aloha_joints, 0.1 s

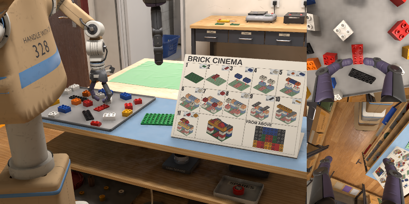R joints 136 14 -110 90 -84 45 71, 375 -163 410, 0 0 -100, 0 100 0, 126, tips 0 -74 146, 0 74 147. L joints 81 99 -125 110 -48 -12 -125, 142 543 35, 0 0 -100, 75 -66 0, 23, tips 0 20 130, 0 -19 131. Torso joints 636. Base. Camera 356 -963 594, 1 93 -36, 100 -3 -5
[1.413, 1.727, -2.173, 1.920, -0.836, -0.216, -2.189, 0.18, 0.000, 0.020, 0.130, 0.000, -0.019, 0.131, 2.381, 0.241, -1.918, 1.576, -1.463, 0.777, 1.237, 1.00, 0.000, -0.074, 0.146, 0.000, 0.074, 0.147, 0.636, 0.000, 0.000, 0.000]

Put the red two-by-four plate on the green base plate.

[1.409, 1.719, -2.182, 1.914, -0.823, -0.215, -2.190, 0.18, 0.000, 0.020, 0.130, 0.000, -0.020, 0.131, 2.381, 0.241, -1.918, 1.575, -1.463, 0.777, 1.237, 1.00, 0.000, -0.074, 0.146, 0.000, 0.074, 0.147, 0.636, 0.000, 0.000, 0.000]
